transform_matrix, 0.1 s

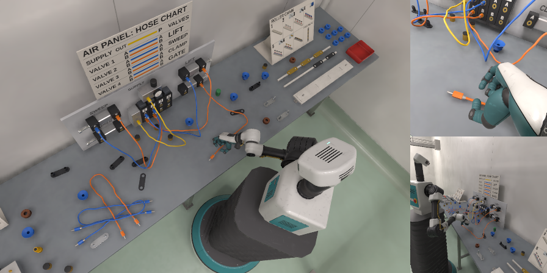R 311 -253 905, 15 41 -90, 94 -34 0, 11, tips 18 29 106, 17 66 107, 7 44 75, -10 40 66, -22 40 59. Base. Camera 302 382 2301, 7 -43 -90, -92 -38 11
matrix: 0.305 0.940 0.153 0.311 0.845 -0.341 0.413 -0.253 0.440 0.003 -0.898 0.905; gripper: 0.011; thumb: 0.018 0.029 0.106; index: 0.017 0.066 0.107; middle: 0.007 0.044 0.075; ring: -0.010 0.040 0.066; little: -0.022 0.040 0.059
base: 0.000 0.000 0.000

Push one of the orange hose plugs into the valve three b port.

matrix: 0.289 0.946 0.146 0.314 0.849 -0.324 0.416 -0.246 0.441 0.004 -0.897 0.894; gripper: 0.008; thumb: 0.018 0.033 0.105; index: 0.018 0.062 0.106; middle: 0.007 0.044 0.073
